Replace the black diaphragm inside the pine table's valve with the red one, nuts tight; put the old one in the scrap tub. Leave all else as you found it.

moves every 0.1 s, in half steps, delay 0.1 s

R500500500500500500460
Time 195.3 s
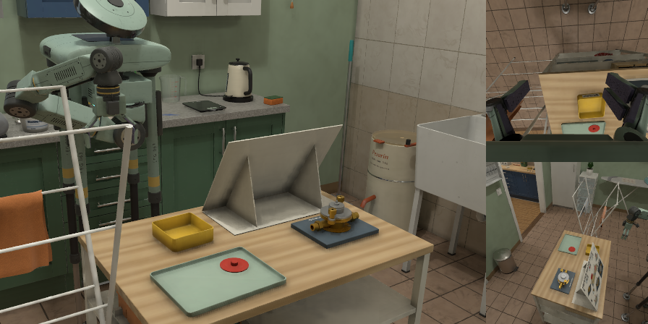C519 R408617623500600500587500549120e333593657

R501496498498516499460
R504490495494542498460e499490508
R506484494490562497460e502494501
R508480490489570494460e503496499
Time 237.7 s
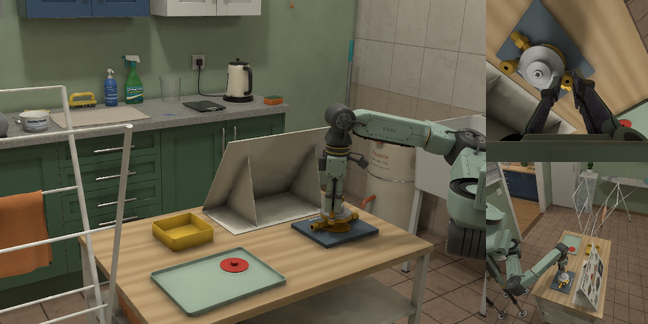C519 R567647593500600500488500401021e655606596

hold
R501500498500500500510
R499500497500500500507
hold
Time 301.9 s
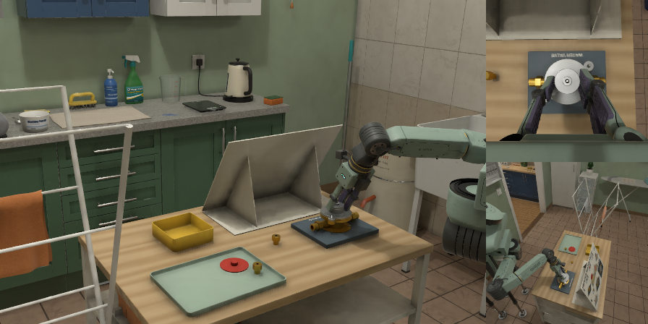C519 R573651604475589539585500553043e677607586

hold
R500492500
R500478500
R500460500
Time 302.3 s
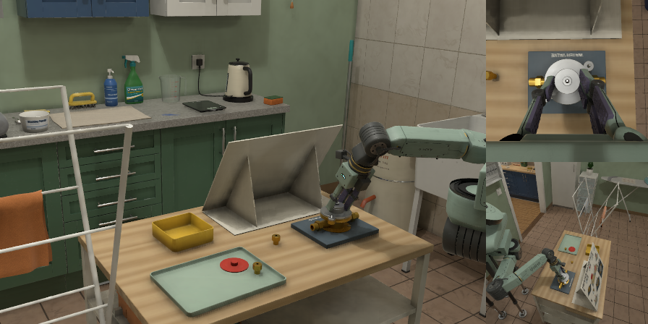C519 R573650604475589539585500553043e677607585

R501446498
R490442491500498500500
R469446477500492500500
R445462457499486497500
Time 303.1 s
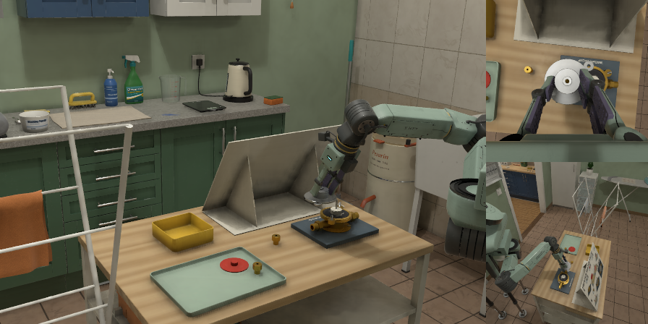C519 R556636591472590535577499564043e660596590

R401522422498472499500
R400522421500470500500
R400524419497470501500
R403522422497470501500
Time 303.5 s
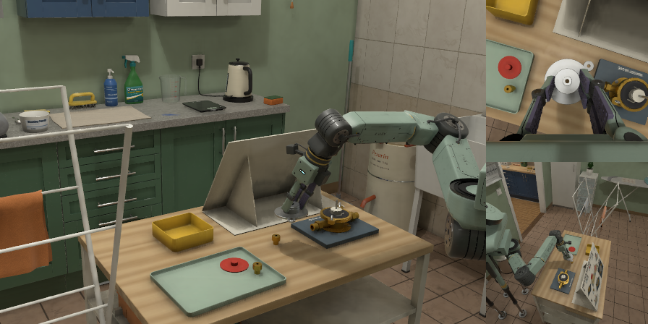C519 R532641571467591526560499580043e629597596

R405522425499470502500
R403522422499470504500
R401522422499472504500
R401522423501472504500
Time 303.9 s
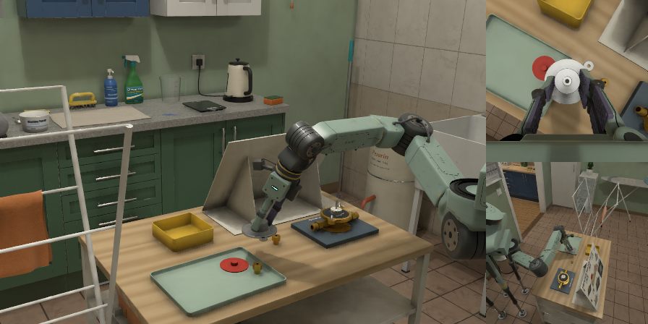C519 R514645557462591518543500590043e612598595

R403522424501472504500
R401526422501474504500e404526466
R403528424502476507500e406530461
R408534428502476507500
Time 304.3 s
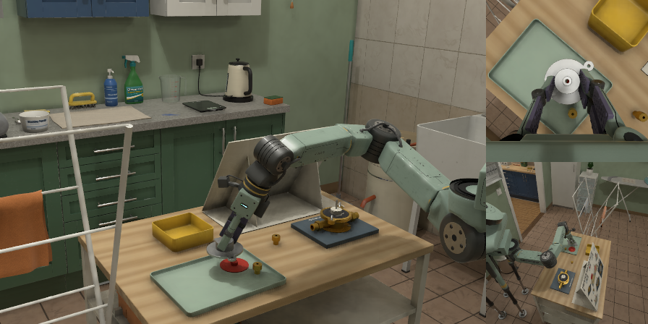C519 R492651540458590510524500597043e590601588

R421538440500480506500
R444542459501486504500
R469542479501492504500
R489532494
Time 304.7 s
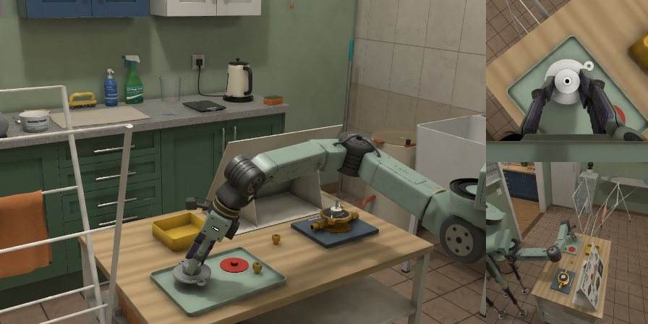C519 R476659526455589505510499600043e574608580

R499520502
R501512503
hold
hold
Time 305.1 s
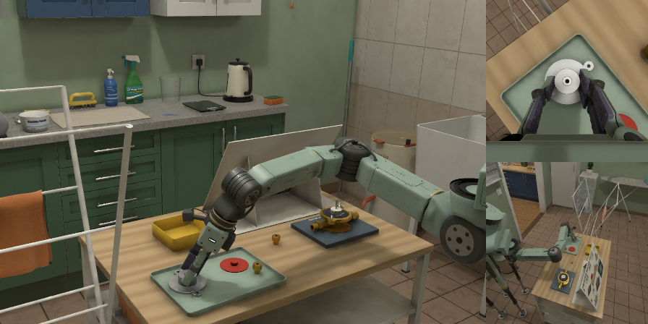C519 R474664525453588504509500600043e573610580

R499502502500500500510
hold
hold
hold
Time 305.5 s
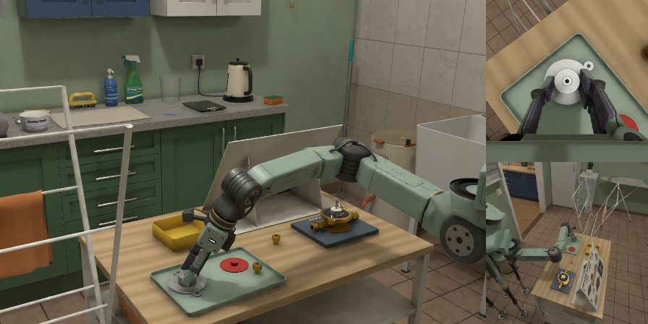C519 R474665526453588504509500600051e573611580

R500496500
R500484500
R502468501
R510454508501504498500
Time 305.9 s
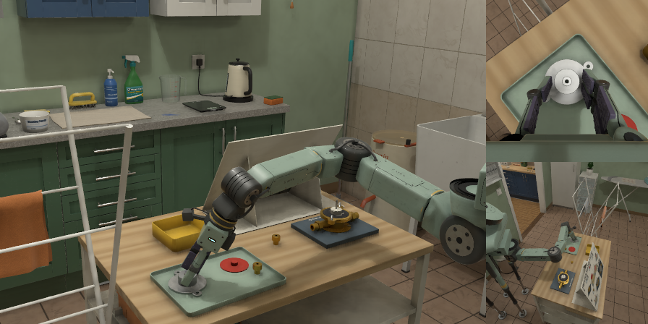C519 R474662526453588504509500600053e573609580

R522446518499508497500
R548448539498514499500
R577454561499518502500
R594464573499522502500
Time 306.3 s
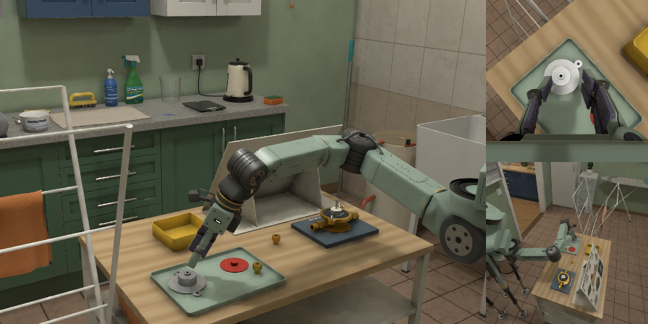C519 R482651532454588507516501599053e583602585

R601474577499524502500
R600482579499526502500
R600486579499526502500
R602486580497528501500
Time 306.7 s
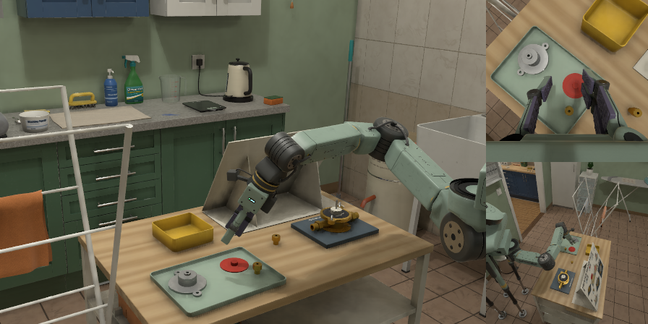C519 R503646548453587515534502594053e607599594

R602484580496528499500
R602484582493528496500
R602484582492530493500e609512508
R601486583490530491500
